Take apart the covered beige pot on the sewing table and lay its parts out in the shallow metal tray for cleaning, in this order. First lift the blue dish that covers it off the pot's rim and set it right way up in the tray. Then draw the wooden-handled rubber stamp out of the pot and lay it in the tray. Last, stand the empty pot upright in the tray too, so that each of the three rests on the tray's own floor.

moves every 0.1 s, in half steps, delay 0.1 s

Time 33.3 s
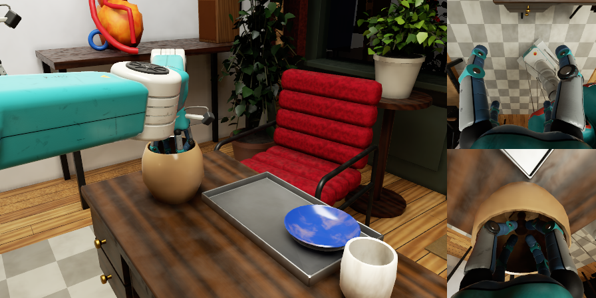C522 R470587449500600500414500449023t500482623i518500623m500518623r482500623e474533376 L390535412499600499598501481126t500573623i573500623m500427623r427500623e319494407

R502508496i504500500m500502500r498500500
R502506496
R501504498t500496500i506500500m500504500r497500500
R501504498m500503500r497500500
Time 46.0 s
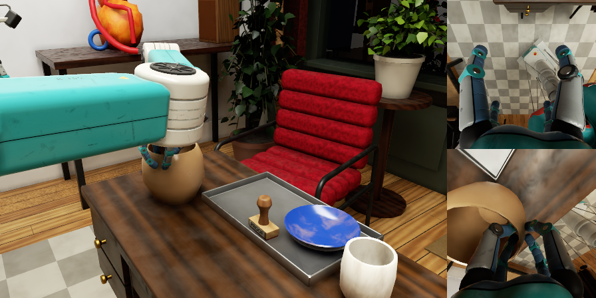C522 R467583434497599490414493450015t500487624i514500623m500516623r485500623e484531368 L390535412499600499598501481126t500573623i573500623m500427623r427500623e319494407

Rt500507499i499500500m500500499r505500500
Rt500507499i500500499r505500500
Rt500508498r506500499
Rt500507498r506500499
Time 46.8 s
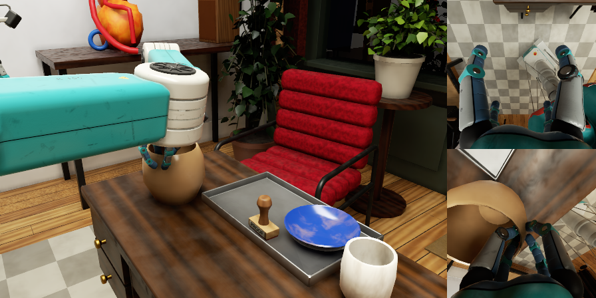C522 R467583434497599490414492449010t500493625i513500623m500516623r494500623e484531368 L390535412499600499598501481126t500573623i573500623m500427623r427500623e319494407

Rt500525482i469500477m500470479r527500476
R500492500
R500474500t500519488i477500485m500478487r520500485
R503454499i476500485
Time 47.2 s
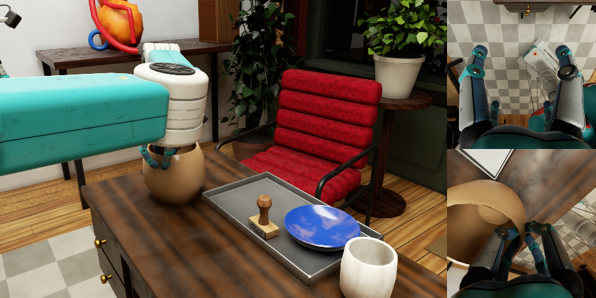C522 R467583434497599489414492450008t500493624i512500623m500514622r496500622e483531368 L390535412499600499598501481126t500573623i573500623m500427623r427500623e319494407

R511442496t500521486i473500482m500475484r523500482
R524442491t500523483i471500479m500472481r525500479
R553460485t500524482i470500477m500471479r526500477e521478479
R580482480e526482477
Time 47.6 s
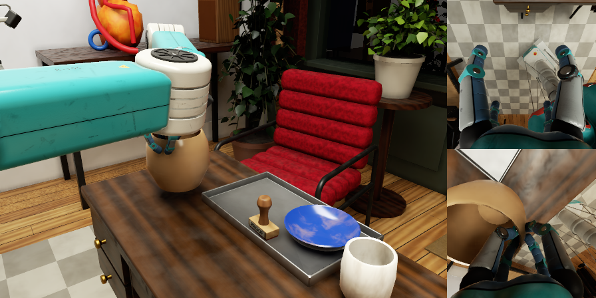C522 R471573433497599489414492450008t500493624i512500623m500514622r496500622e485527367 L390535412499600499598501481126t500573623i573500623m500427623r427500623e319494407

R598494475m500471480e528488473
R603494473e526492472
R603492473501500498500e518494480
R603494473e512492488
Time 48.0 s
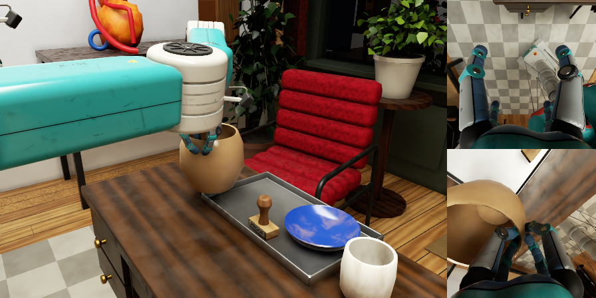C522 R492573428496599488414491450007t500494624i512500623m500514622r496500622e490524362 L390535412499600499598501481126t500573623i573500623m500427623r427500623e319494407

R600494474e509492491
R593496475e504494497
R569506479t500524483e498500504
R546518486501500498500e494506508 Le498502499
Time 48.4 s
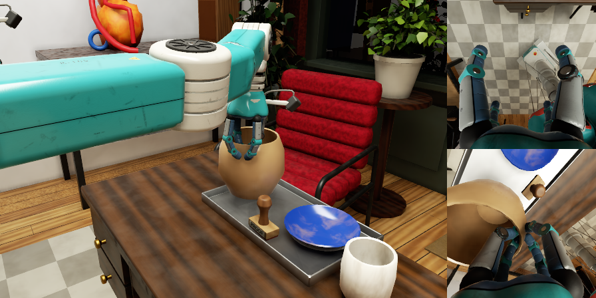C522 R512573423496599487414490450007t500494624i512500623m500514622r496500622e491523360 L390534412499600500598501481126t500573623i573500623m500427623r427500623e319494407

R521530492e499516506
R507532499e502522501
R499522502e502512496
R499514497
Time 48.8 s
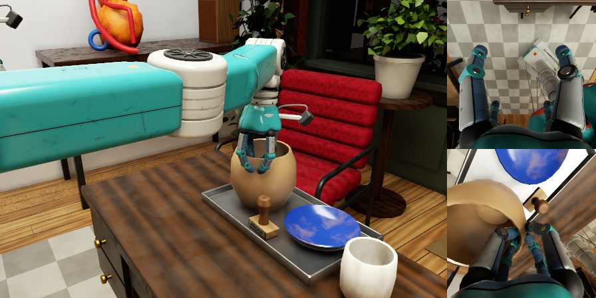C522 R517580422496599486414490450007t500494624i512500623m500514622r496500622e490526362 L390535412499600499598501481126t500573623i573500623m500427623r427500623e319494407

R498504499
R500502500503500499500i470500478
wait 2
R498504499t500519488i476500485m500478486r521500484
Rt500507497i491500496m500492497r508500496
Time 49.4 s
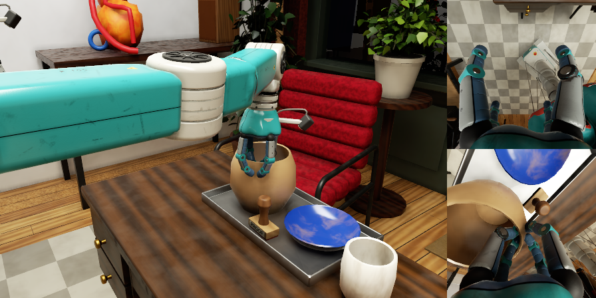C522 R516581422496599487414490450007t500494624i512500623m500514622r496500622e490527362 L390535412499600500598501481126t500573623i573500623m500427623r427500623e319494407

Rt500499500i501500500m500501500r499500500
R500504500500500500500t500498500i502500500m500502500r498500500
Rt500497499i503500499m500503499r497500499
Rt500497499i504500500m500504500r496500499
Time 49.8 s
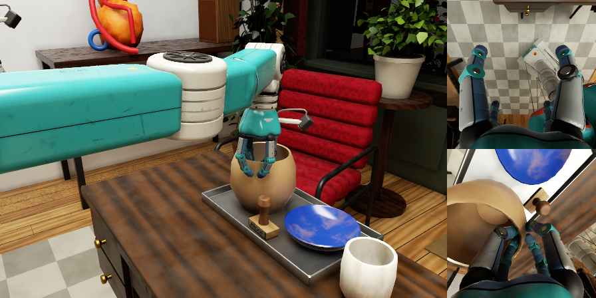C522 R516582422497599487414491450011t500491625i514500623m500516623r494500622e490527362 L390535412499600499598501481126t500573623i573500623m500427623r427500623e319494407

Rt500487499i513500500m500513500r484500500
Rt500486499i516500500m500515501r482500501
Ri510500500m500509500r486500501
Ri502500500m500501500r493500501
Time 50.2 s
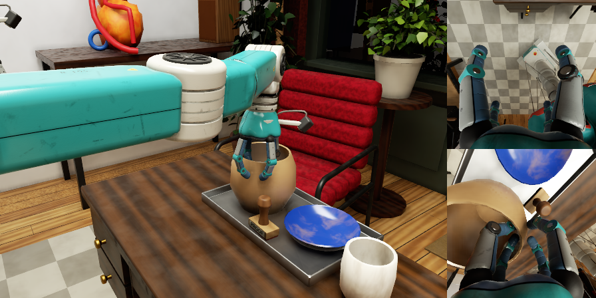C522 R516582422497599487414491450032t500480623i524500623m500526623r482500622e490527362 L390535412499600499598501481126t500573623i573500623m500427623r427500623e319494407

R500496500i497500500m500496500
R501482503507500499500m500495500
R500468504513500495500
R502458505518500495500
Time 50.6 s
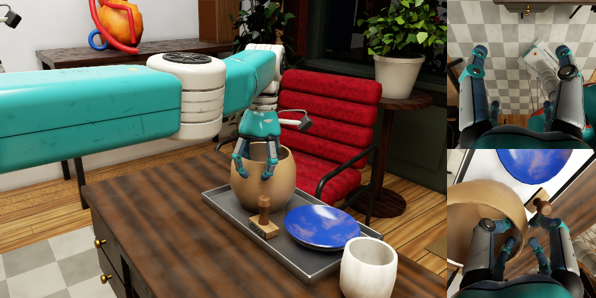C522 R516581423497599489414492450037t500476623i525500623m500526623r476500623e490527361 L390535412499600499598501481126t500573623i573500623m500427623r427500623e319494407

R501458507518500495500
R502452510520500496500
R502446505520500496500
R502436505523500493500
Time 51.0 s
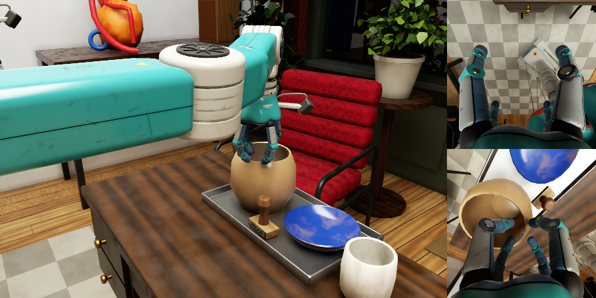C522 R517573425501600502414502449035t500475623i524500623m500524623r476500623e496524354 L390535412499600499598501481126t500573623i573500623m500427623r427500623e319494407

R500430504526500492500
R501438503522500495500
R502454501517500497500
R500474500
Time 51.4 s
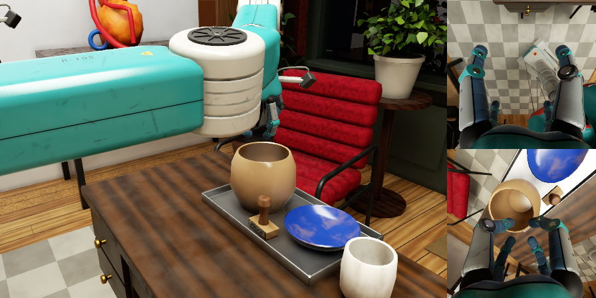C522 R518560427505598519414514451035t500475623i524500623m500524623r476500623e500519346 L390535412499600499598501481126t500573623i573500623m500427623r427500623e319494407

hold
hold
hold
hold
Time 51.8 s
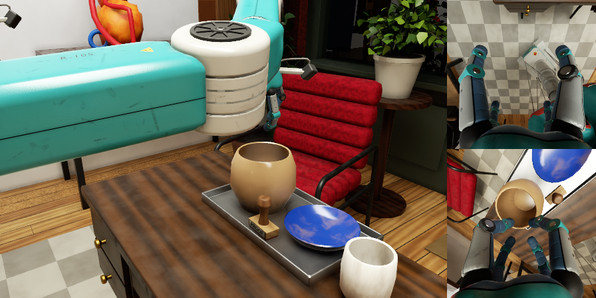C522 R518557427506597522414516451035t500475623i524500623m500524623r476500623e500518344 L390535412499600499598501481126t500573623i573500623m500427623r427500623e319494407

hold
hold
hold
hold
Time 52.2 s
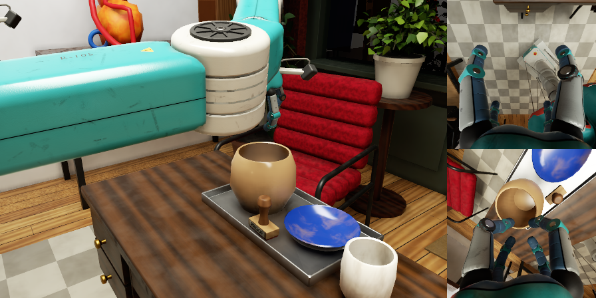C522 R518557427506597522414516451035t500475623i524500623m500524623r476500623e500518344 L390535412499600499598501481126t500573623i573500623m500427623r427500623e319494407

hold
hold
hold
hold
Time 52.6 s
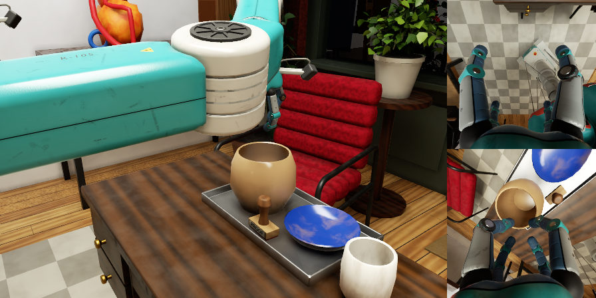C522 R518557427506597522414516451035t500475623i524500623m500524623r476500623e500518344 L390535412499600499598501481126t500573623i573500623m500427623r427500623e319494407

done
